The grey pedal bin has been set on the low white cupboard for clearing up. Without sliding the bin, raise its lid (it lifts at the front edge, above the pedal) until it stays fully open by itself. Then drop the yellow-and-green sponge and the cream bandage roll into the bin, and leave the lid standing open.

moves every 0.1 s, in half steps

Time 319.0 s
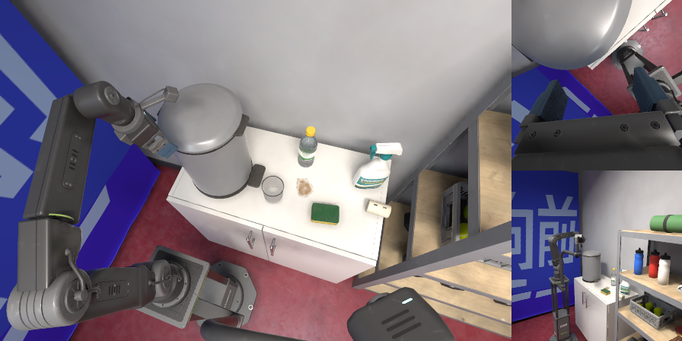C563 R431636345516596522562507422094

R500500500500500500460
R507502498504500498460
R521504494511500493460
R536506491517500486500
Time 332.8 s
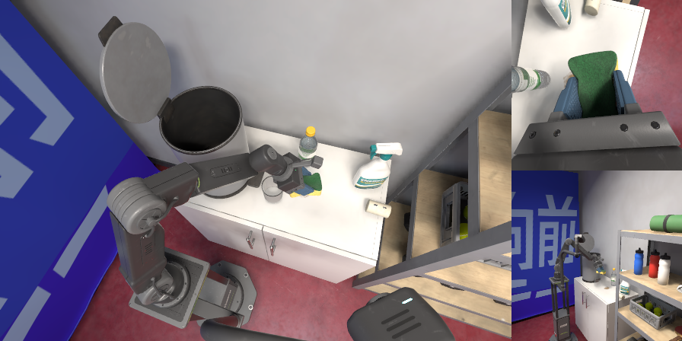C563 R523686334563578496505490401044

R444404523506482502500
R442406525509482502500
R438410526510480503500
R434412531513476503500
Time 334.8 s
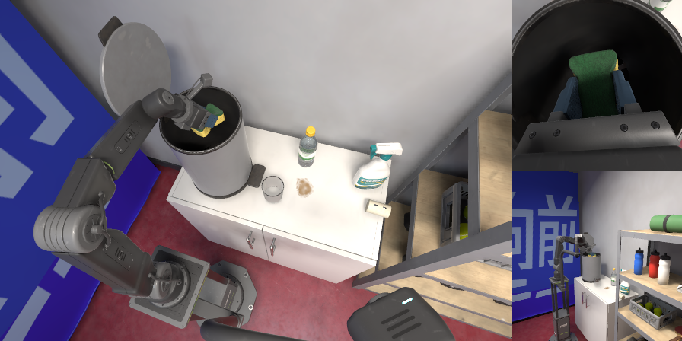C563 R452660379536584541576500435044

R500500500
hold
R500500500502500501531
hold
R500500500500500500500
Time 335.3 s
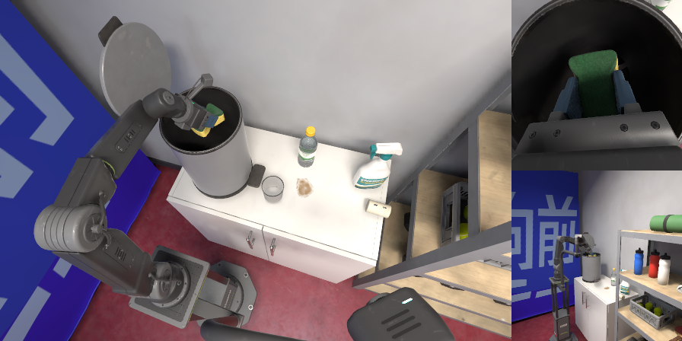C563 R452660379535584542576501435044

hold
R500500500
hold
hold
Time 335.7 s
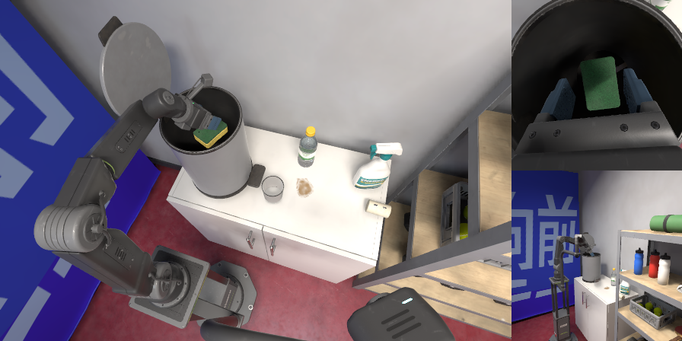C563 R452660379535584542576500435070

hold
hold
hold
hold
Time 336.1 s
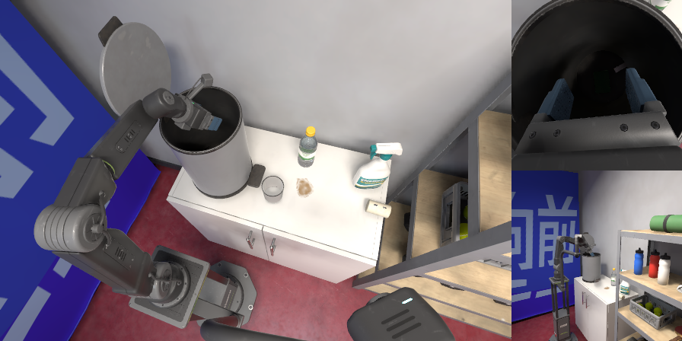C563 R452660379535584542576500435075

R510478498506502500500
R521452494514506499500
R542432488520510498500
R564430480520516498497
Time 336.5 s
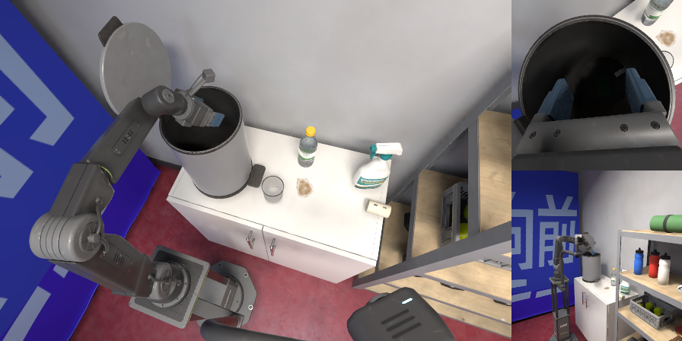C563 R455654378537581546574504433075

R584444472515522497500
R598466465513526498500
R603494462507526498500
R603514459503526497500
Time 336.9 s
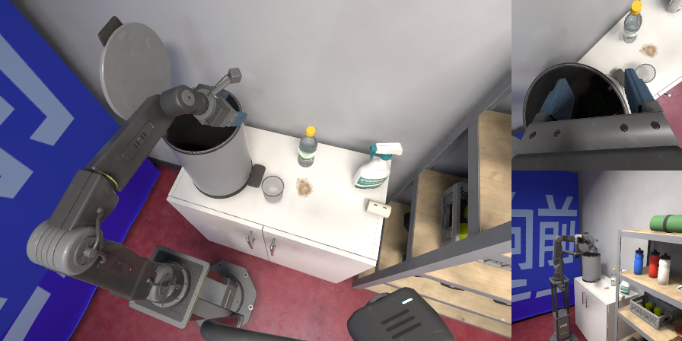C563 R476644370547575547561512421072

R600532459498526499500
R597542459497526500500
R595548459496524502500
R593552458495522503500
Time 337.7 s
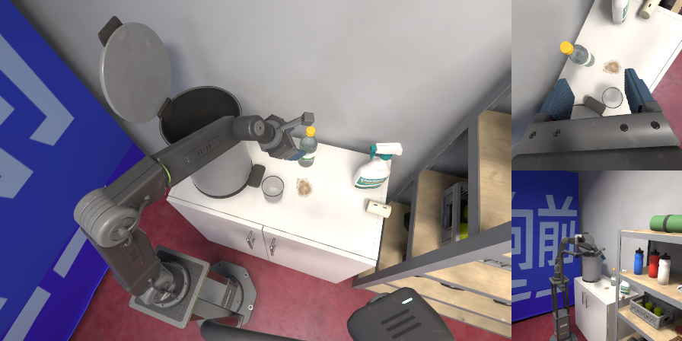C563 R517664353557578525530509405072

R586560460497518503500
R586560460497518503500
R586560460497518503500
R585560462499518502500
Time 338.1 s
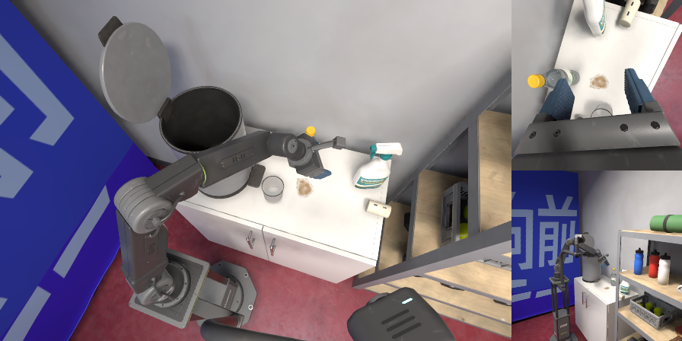C563 R536677344557580516517507402072

R586560463500516500500
R586560463500514500500
R585562464502514501500
R587562466503514500500
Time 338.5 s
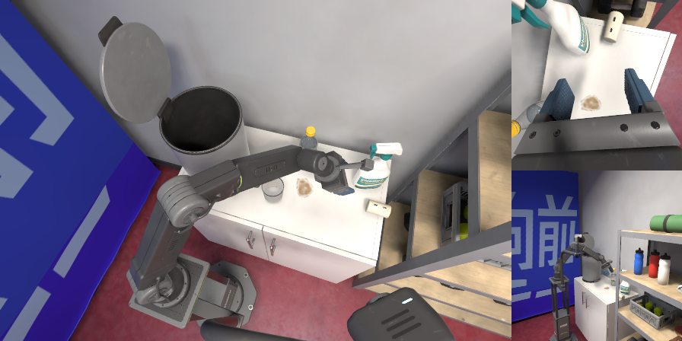C563 R554689336558581510506508400072

R587564469501512498500
R584566472503512497500
R582570478503510497500
R580574483501508496500
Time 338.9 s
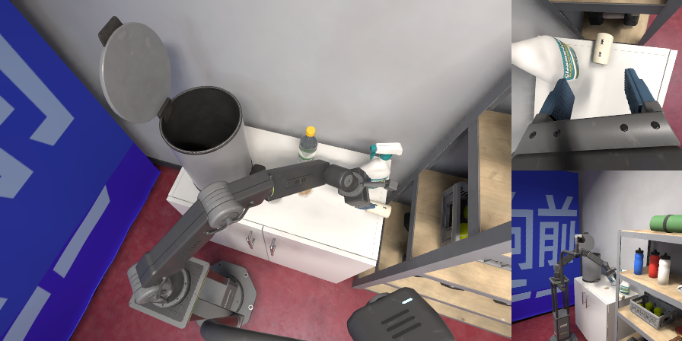C563 R570702330559580507498510400072

R572580493502506494500
R561582499504506495500
R545568506
R528550508500500497500
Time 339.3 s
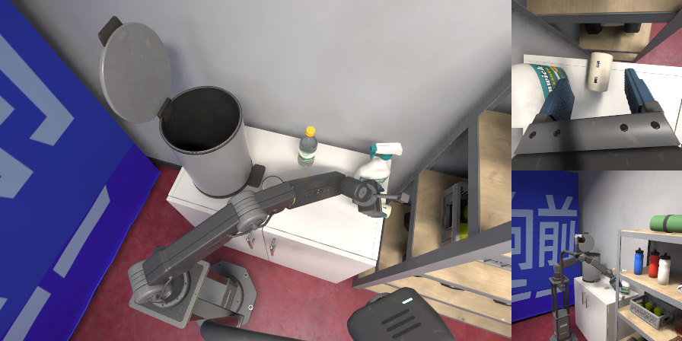C563 R585719328562579505493512401072

R513526506
R505510504
hold
hold
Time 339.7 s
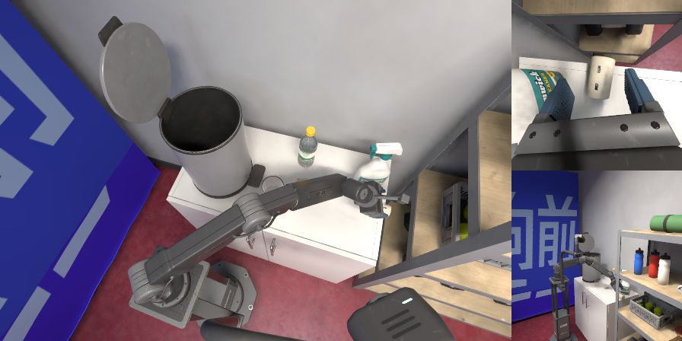C563 R588723329563578505494511401072

hold
hold
R502508504497508500500
R506520505494516500500
R510536503493518502500
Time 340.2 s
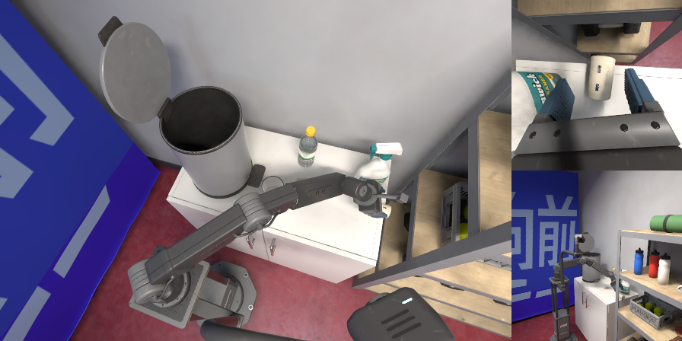C563 R588725330562578500488509401072

R514544499493518502500
R514546499496512502500
R514542499497504500461
R513536498
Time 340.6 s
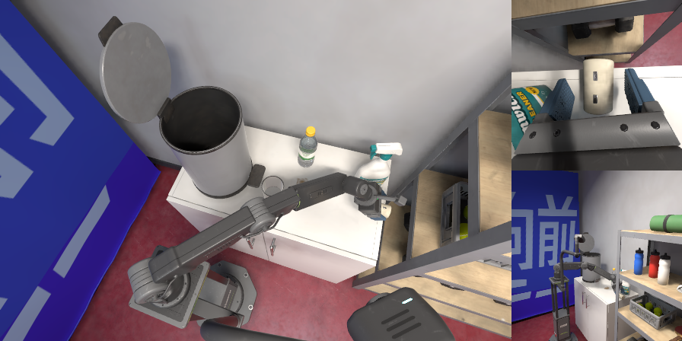C563 R591735329561579492479506402072

R510530498
R506518500
hold
hold
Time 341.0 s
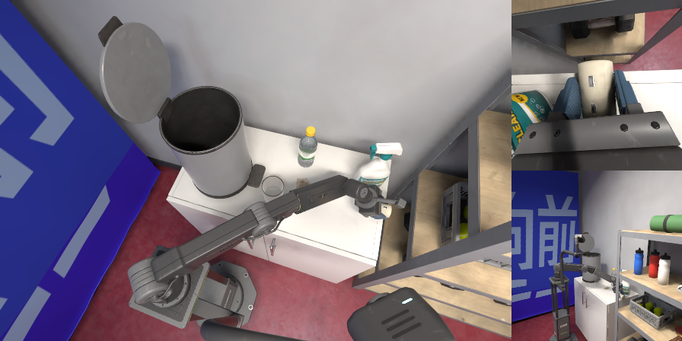C563 R592739329561579491480505402045

hold
R494476495500500503495
R485448493498500506500
R472420490496500507495
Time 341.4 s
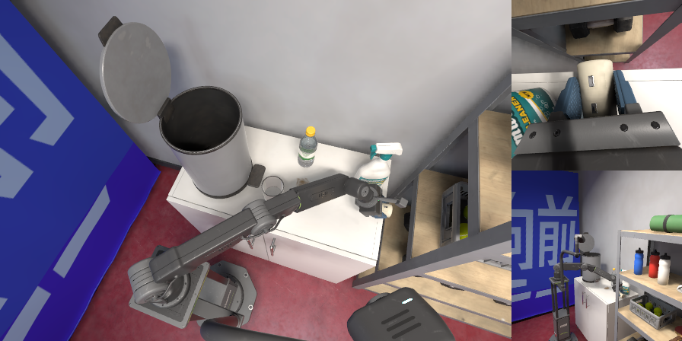C563 R591733328560580491479505402045

R457410492496498507504
R444404498496496507500
R435408503496494507500
R427412509495492506500
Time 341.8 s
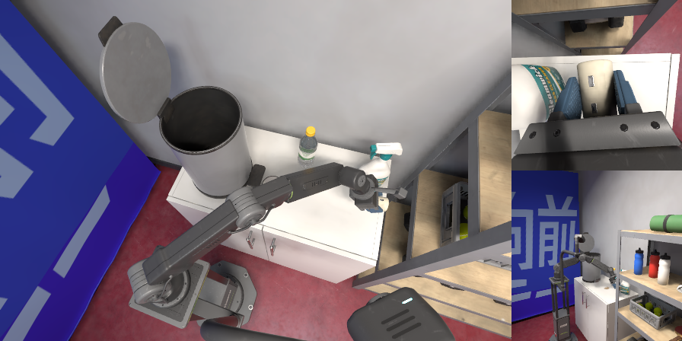C563 R580714328556582491482501402045

R422418515495490506500
R419424521498490506500
R417426524499488504500
R414428527499486502500
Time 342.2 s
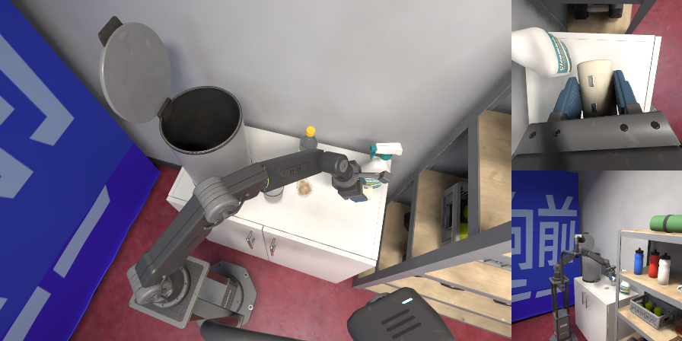C563 R565699331554584493489499401045

R413432531499484502500
R413432534500484500500
R413432534500484500500
R415434536503482500500
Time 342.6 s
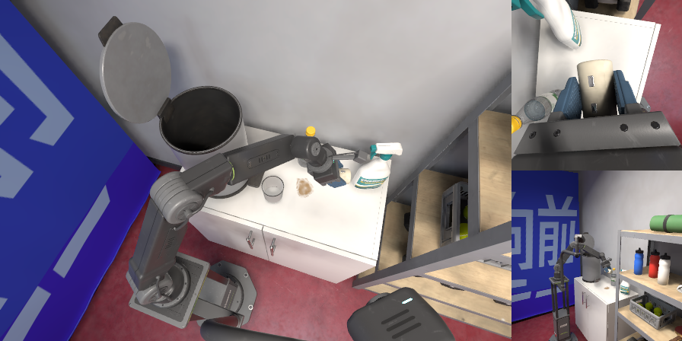C563 R544682338555584499502498400045

R414434537504482498500
R415432538505480497500
R415434538507480495500
R414434540507478495500
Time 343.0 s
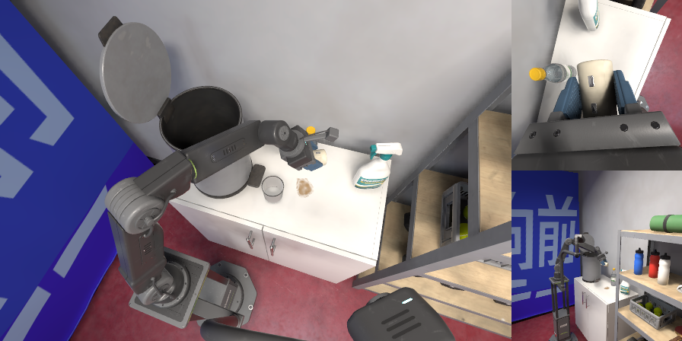C563 R526668346556582511516502401045

R414434540507478495500
R413436541507478495500
R411438543508476494500
R410442542510474495500
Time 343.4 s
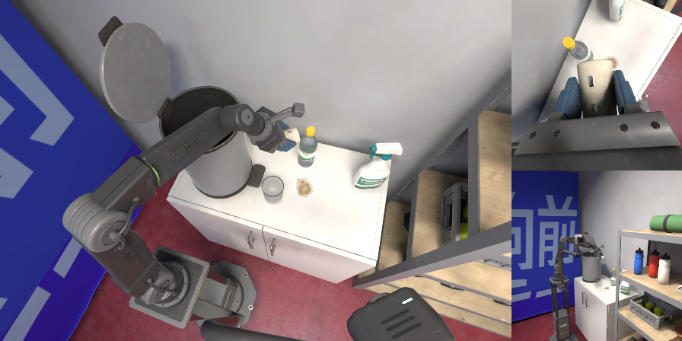C563 R507654355557578524532506406045

R407444542510474495500
R403452544508472496500
R400460547507472498500
R397476547504470501500
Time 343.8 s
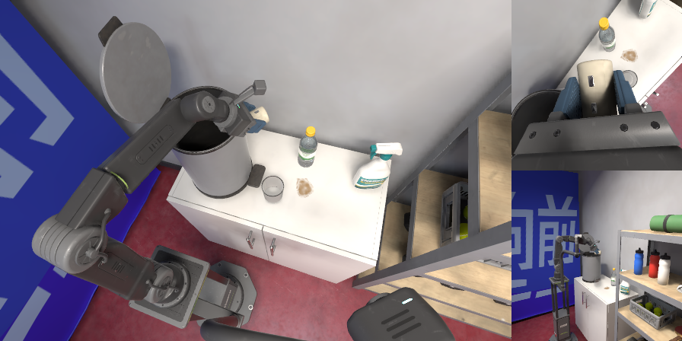C563 R489645363554575538549509413045

R394492544499470502500
R396514543495470503500
R399534543490472502500
R410558539485474503500
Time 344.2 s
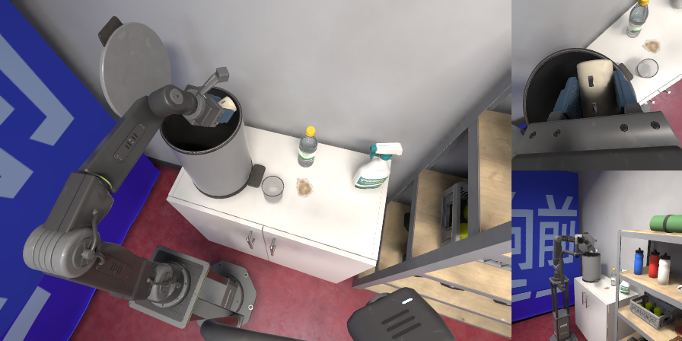C563 R464646373543577548568508427045

R426572532482478503500
R449568523483486504500
R467550514487492502500
R485526506493496502500
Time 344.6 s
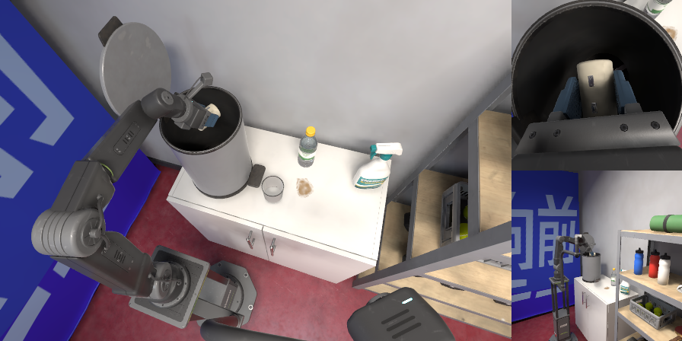C563 R452659378536583543576501435045

R496510502497498500500
hold
hold
R500498500500500500513
hold
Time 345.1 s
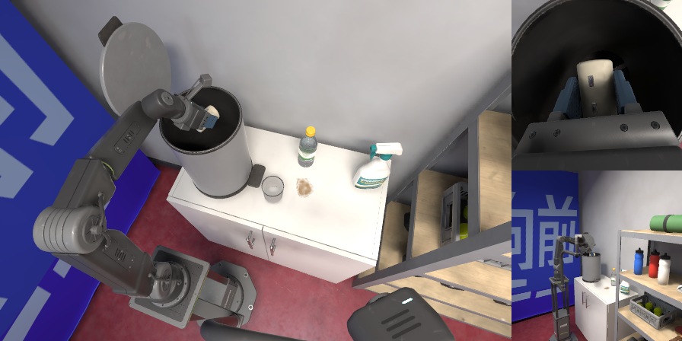C563 R451660378535584542576500435045

hold
hold
hold
hold
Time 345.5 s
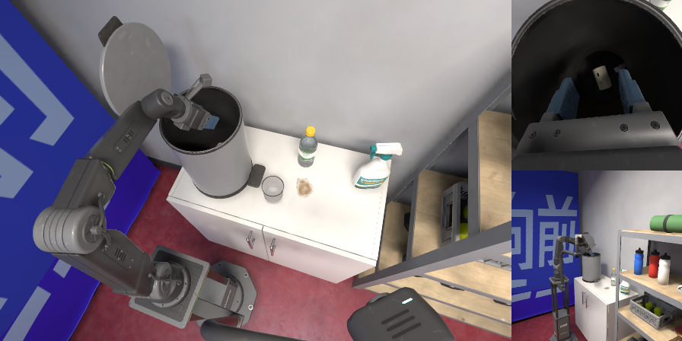C563 R451660378535583542576500435058

hold
hold
hold
R501482498500498500536
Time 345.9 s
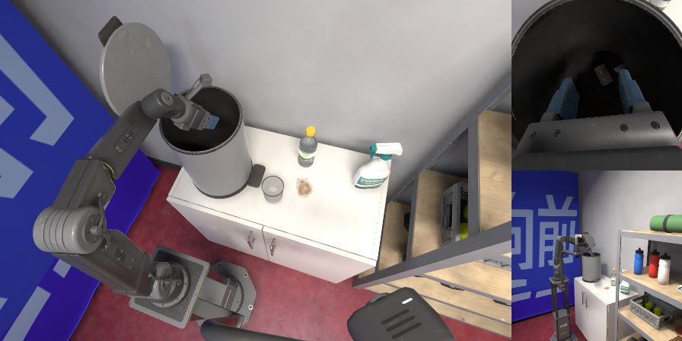C563 R451660378535584542576500435058

R503460497503496500500
R509436489504496498500
R517424480503496500500
R527422465
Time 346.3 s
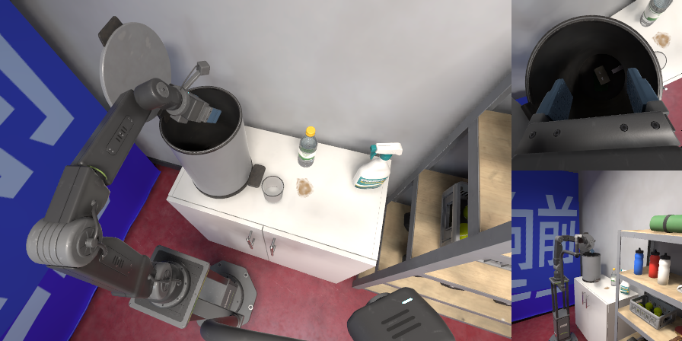C563 R454646375534582545578501438083

R534430453500500500500
R539442444498502499500
R541456443497504500500
R533470452496504502500
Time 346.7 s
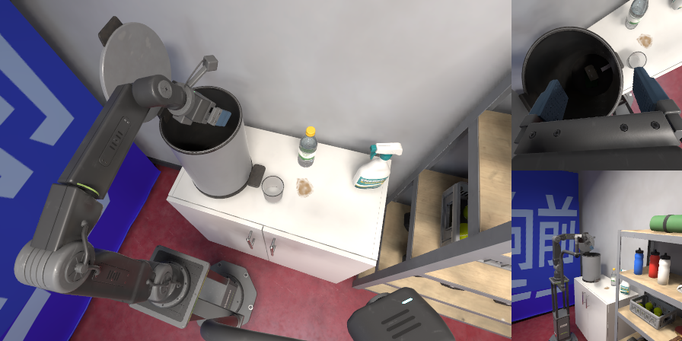C563 R461635365535583544577501437094

R524482465497504500500
R513492482
hold
hold
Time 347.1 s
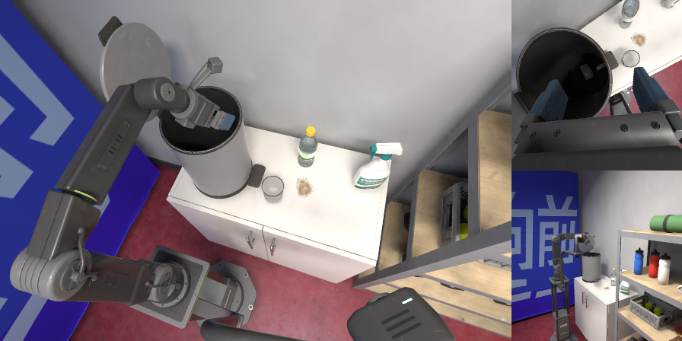C563 R465633360535583542576500435094

hold
hold
hold
hold
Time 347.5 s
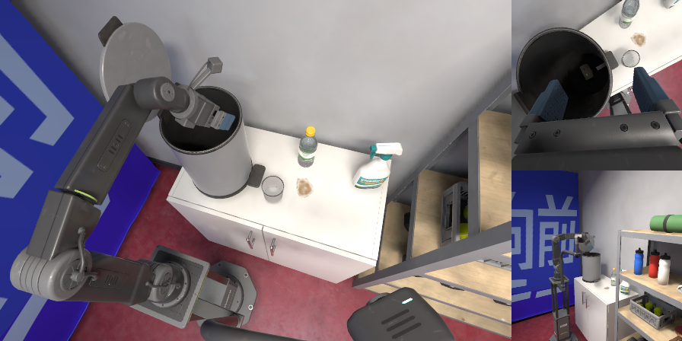C563 R464633360536583542576500435094

hold
hold
hold
hold
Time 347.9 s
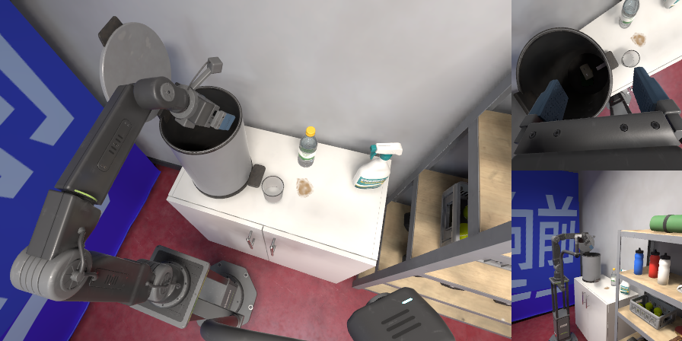C563 R464633360536583542576500435094

done
